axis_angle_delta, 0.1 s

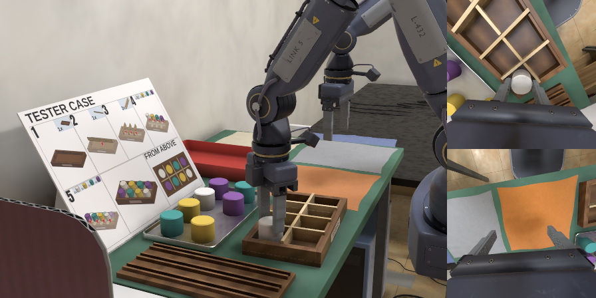R 412 -169 129, 0 0 -100, 0 100 0, 110. L 388 258 58, -1 0 -100, -80 60 1, 45. Base. Camera -7 1102 472, 48 -83 -28, -87 -50 -2

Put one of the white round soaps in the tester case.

right position: 0.0 0.0 0.0
left position: 0.0 0.0 -0.7; rotation: 0.09 -0.97 -0.21 0.1; gripper: 3.8
base: 0.0 0.0 0.0
